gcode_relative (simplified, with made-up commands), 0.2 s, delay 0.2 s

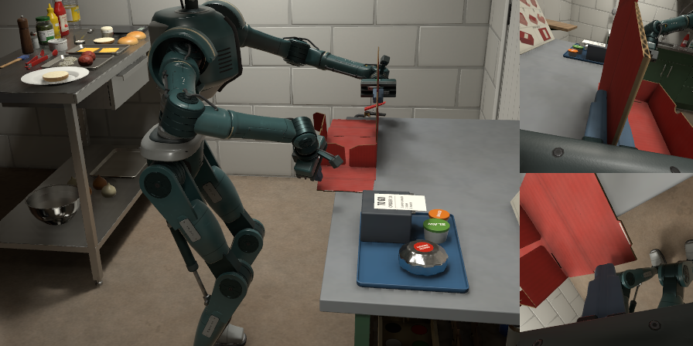R 410 -264 34, 14 57 -81, -27 -76 -59, 0. L 566 106 132, -2 -100 -6, -100 2 -2, 2. Base. Camera 532 -1845 757, -16 90 -41, 99 16 -4

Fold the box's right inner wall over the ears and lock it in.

T1 G91 G1 X5.3 Y1.6 Z-22.0 A1.6 B1.0 C-1.0 S0.0
T2 G91 G1 X0.0 Y0.0 Z0.0 A0.0 B0.0 C0.0 S0.0
